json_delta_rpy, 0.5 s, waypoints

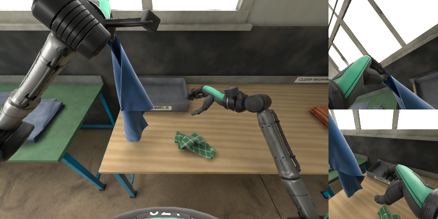R 464 -110 351, 9 65 -76, 95 17 26, 62, tips 15 9 124, 21 85 125, 4 85 126, -13 86 122, -28 88 109. L 482 150 598, 68 17 -71, -69 -18 -70, 0, tips 15 -42 125, 21 -54 127, 4 -52 127, -13 -47 122, -28 -49 109. Base. Head 0 45. Camera 83 0 703, 71 0 -71, 0 -100 0

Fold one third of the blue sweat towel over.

{"right": {"position": {"x": -1.6, "y": -2.2, "z": -1.6}, "rotation": {"roll": 1.2, "pitch": 0.8, "yaw": 0.0}, "thumb": {"thumb_x": -0.4, "thumb_y": -0.7, "thumb_z": -0.3}, "index": {"index_x": 0.5, "index_y": 0.4, "index_z": 0.2}, "middle": {"middle_x": 0.2, "middle_y": -0.3, "middle_z": 0.1}, "ring": {"ring_x": 0.1, "ring_y": -0.5, "ring_z": 0.5}, "little": {"little_x": -0.4, "little_y": -0.4, "little_z": 0.2}}, "left": {"position": {"x": -0.6, "y": -0.7, "z": 7.7}, "rotation": {"roll": 0.0, "pitch": -0.3, "yaw": 0.6}, "thumb": {"thumb_x": 4.5, "thumb_y": -40.4, "thumb_z": -22.3}, "index": {"index_x": -2.0, "index_y": 23.2, "index_z": -11.3}, "middle": {"middle_x": 1.5, "middle_y": 13.5, "middle_z": -7.2}, "ring": {"ring_x": 0.0, "ring_y": 0.1, "ring_z": 0.0}, "little": {"little_x": 0.1, "little_y": -0.8, "little_z": 0.0}}, "base": {"forward": -0.1, "left": 0.0, "turn_left": 0.0}}
